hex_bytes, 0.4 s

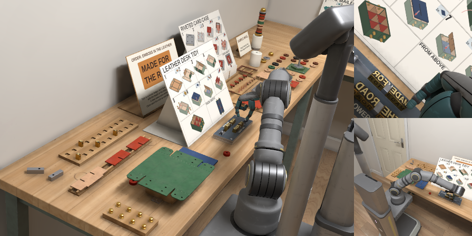R 356 827 1683, -2 100 -2, -87 -1 50, 14, tips 13 20 105, 13 58 106, 6 37 60. Base. Camera 887, 6 46 89, 99 -12 0

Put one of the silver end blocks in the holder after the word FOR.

7FF7FB7088177C77DBD498008008008008008008007F4812800800800
